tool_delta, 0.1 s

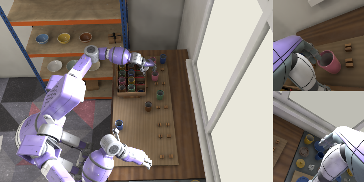R -20 1149 380, 0 100 0, 99 0 -15, 96, tips 15 -12 123, 21 106 124, 4 106 125, -13 107 122. L 68 1401 1119, 0 100 0, -87 0 -50, 62, tips 15 -8 125, 24 -85 125, 6 -85 125, -10 -40 66. Base. Camera 1506, -2 83 56, 100 2 0

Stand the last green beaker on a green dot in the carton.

R500500500 L551505499500500505501t500500500i500500500m500500500r500500500 B500500500
